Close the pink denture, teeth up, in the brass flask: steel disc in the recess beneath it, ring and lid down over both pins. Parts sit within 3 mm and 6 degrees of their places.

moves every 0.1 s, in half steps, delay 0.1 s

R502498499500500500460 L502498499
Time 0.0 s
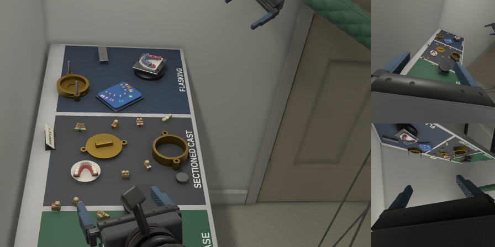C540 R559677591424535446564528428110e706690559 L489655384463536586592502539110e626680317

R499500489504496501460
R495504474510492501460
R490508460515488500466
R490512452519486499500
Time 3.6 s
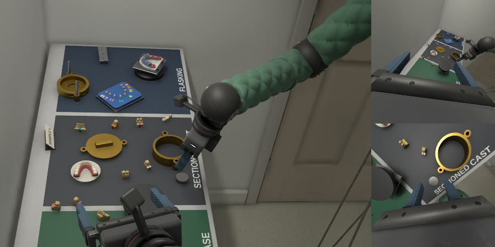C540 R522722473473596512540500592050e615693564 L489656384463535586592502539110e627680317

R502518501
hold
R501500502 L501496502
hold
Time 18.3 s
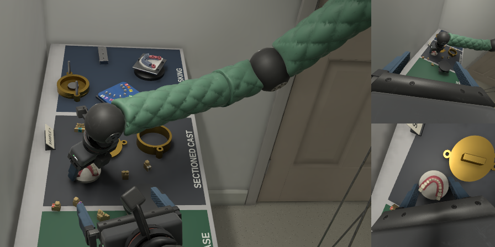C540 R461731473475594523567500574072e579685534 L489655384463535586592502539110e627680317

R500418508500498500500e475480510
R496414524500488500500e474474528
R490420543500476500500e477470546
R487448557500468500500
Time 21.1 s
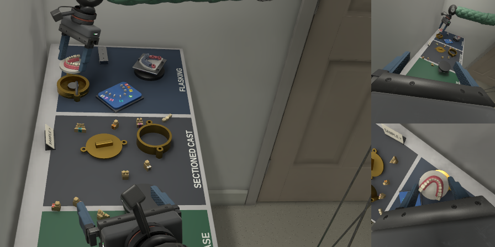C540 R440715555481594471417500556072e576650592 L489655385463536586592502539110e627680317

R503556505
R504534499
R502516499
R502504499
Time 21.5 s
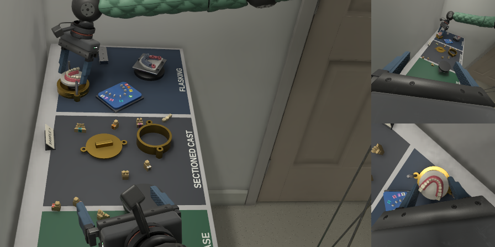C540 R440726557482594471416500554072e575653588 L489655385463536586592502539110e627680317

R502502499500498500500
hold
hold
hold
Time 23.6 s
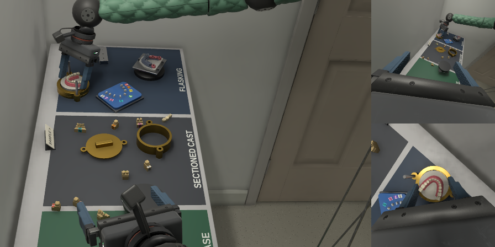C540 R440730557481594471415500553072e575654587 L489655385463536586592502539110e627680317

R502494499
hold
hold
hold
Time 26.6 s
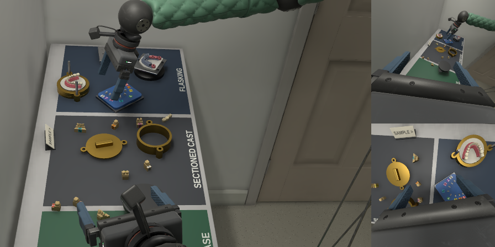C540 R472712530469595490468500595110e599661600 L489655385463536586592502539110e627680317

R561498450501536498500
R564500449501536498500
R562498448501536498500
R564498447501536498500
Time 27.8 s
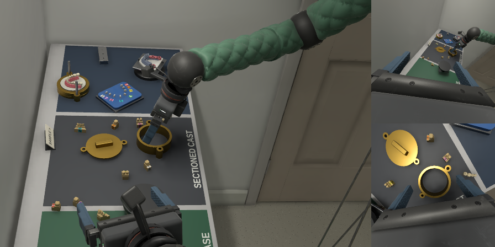C540 R503724505472595509530499595110e613681584 L489655384463536586592502539110e627680317

R502502501
hold
hold
hold
hold
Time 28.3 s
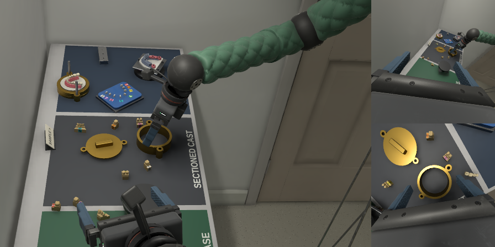C540 R503724505472595509530500596110e613681584 L489655384463536586592502539110e627680317

R499498502
R499498504
hold
hold
hold
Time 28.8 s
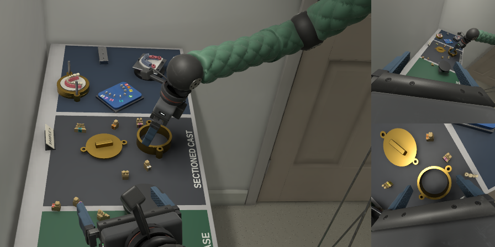C540 R503724506472595509530500596110e613681584 L489655384463536586592502539110e627680317

R502510501
R504524501499500502500
R504532501
R502534501
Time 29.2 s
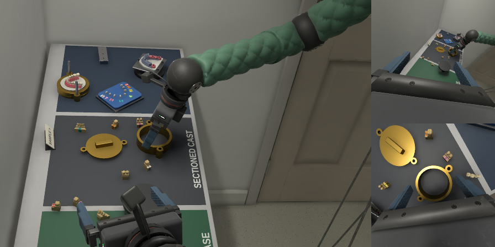C540 R503729506471595509530500596110e615682583 L489655384463536586592502539110e627680317

R502526499
R502518499
R502508501
hold
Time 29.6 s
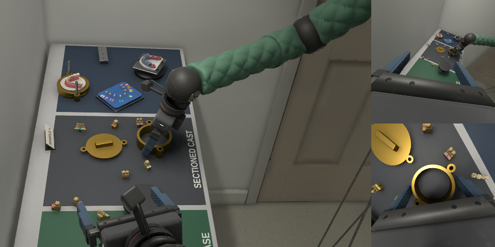C540 R503734506471595509530500596110e616683582 L489655384463536586592502539110e627680317

hold
R502496501500500500476
hold
hold
R502498499
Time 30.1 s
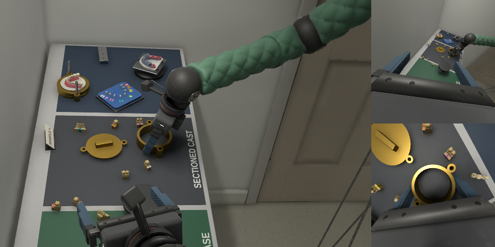C540 R503734506471595509530500596095e616683582 L489655384463536586592502539110e627680317

hold
hold
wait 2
R502480501
R501458502
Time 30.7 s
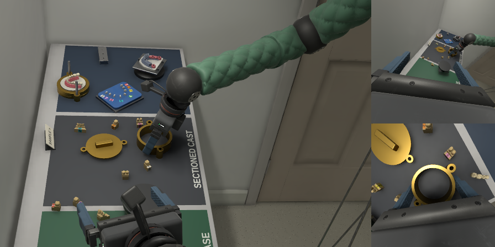C540 R503734506471595509530500596095e616683582 L489655384463536586592502539110e627680317

R499430502e475484508
R497410505
R480404520
R462416533
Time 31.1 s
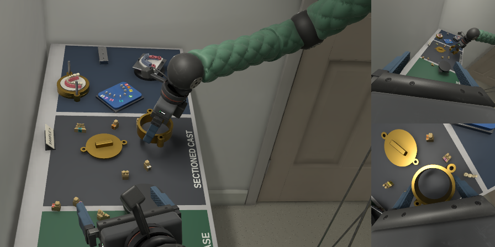C540 R502718507471595509529500596095e611679586 L489655384463536586592502539110e627680317

R441444550500498500500
R426472565
R421488570500498500500
R419490571
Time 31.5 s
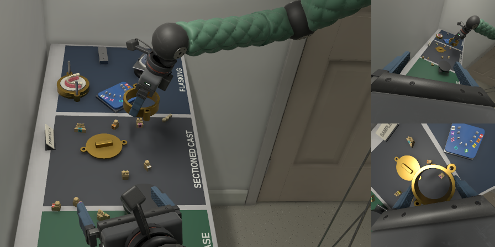C540 R488709518472596509528500596095e603673588 L489655384463536586592502539110e627680317

R421492572499498502500
R422494568
R421494570501498502500e449474497
R422492568
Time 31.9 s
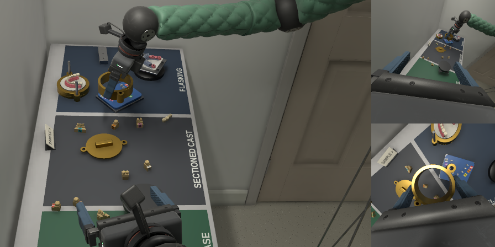C540 R469709533471595508527501596095e595668589 L489655384463536586592502539110e627680317

R419492571502498501500
R422492568500498500500
R423492568
R429496562501498502500
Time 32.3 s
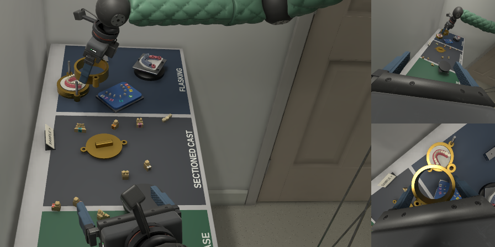C540 R451709549472596507526500597095e585663587 L489655385463536586592502539110e627680317

R448508546
R470520527
R486520513
R498512501
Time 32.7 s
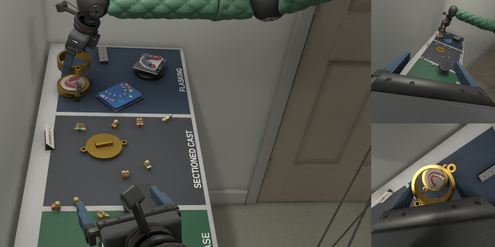C540 R440713558471595507525500597095e580661584 L489655385463536586592502539110e627680317

R502506499500500500500
R504502499
hold
hold
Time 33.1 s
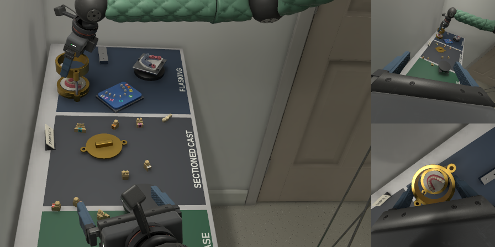C540 R440715558471595507525500597095e580661584 L489655385463536586592502539110e627680317

hold
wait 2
R503492495
hold
hold
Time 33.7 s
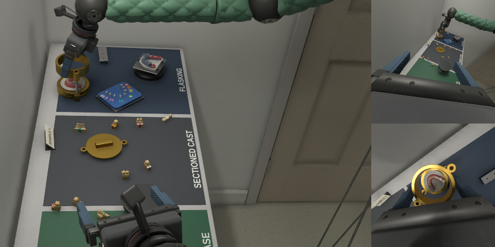C540 R440715558471595507525500597095e580662584 L489655385463536586592502539110e627680317

hold
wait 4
R502496499
R502498499501500502500
R502502499
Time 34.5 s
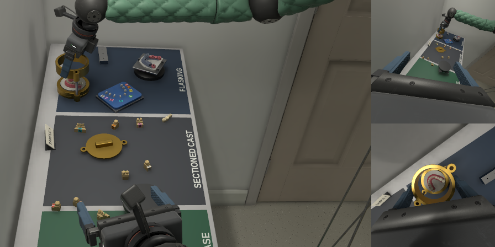C540 R440716558470595508525500597095e580662584 L489655385463536586592502539110e627680317

R502504499
R502504499
R502504499
R503504497
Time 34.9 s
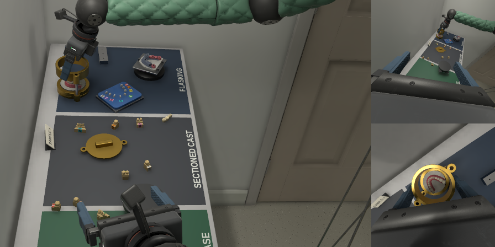C540 R440718558470595508525500597095e580662583 L489655385463536586592502539110e627680317

R503504497
R504504499
R504504499
R502504499
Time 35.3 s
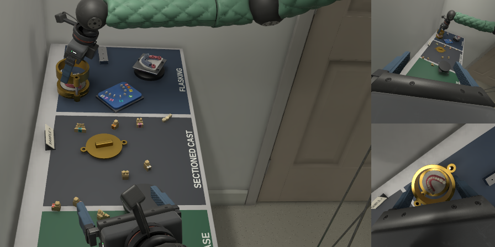C540 R440721558470595508525500597095e581663583 L489655385463536586592502539110e627680317

R502504499
R502504499
R503504497
R503504497
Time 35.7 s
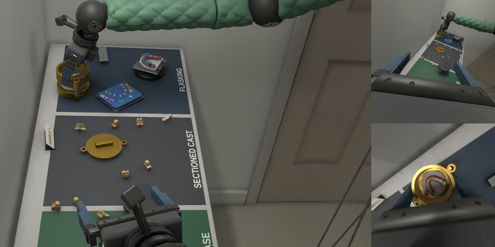C540 R440723558470595508525500597095e580664582 L489655385463536586592502539110e627680317

R502504499
R502504499
R502504499
R504506499
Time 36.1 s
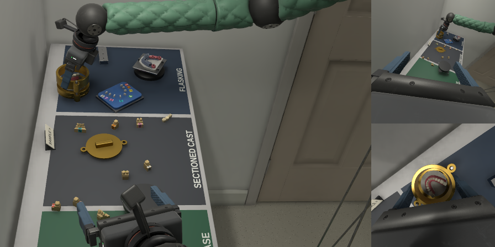C540 R440726558470595508525500597095e580664581 L489655385463536586592502539110e627680317

R504506499
R502504499
R502504499
R502504499
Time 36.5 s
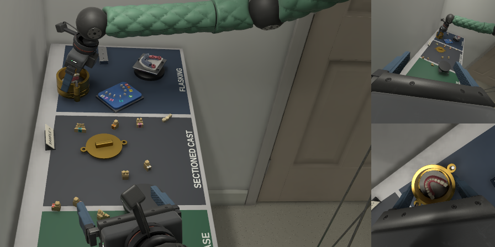C540 R440728558470595508525500597095e580665580 L489655385463536586592502539110e627680317

R504504499
R504508499
R502510499
R502494499
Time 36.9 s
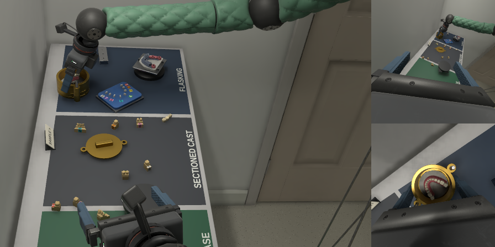C540 R440728558470595508525500597095e580665580 L490655384463536586592502539110e627680317

R502494499500500500500
hold
hold
hold
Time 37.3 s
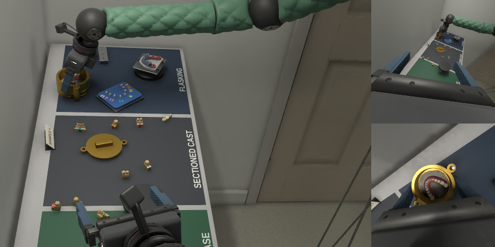C540 R439728558470595508525500597095e580665580 L489655385463536586592502539110e627680317

hold
R502496499500500500512
R502496499
hold
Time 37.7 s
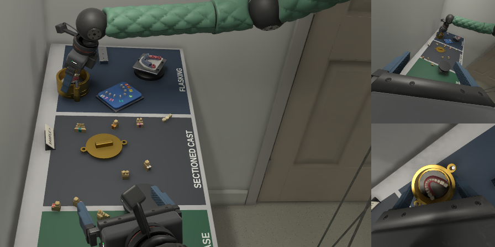C540 R440728558470595508525500597107e580665580 L489655384463536586592502539110e627680317

hold
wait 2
R502476499
R504454499
R506432493500498500500
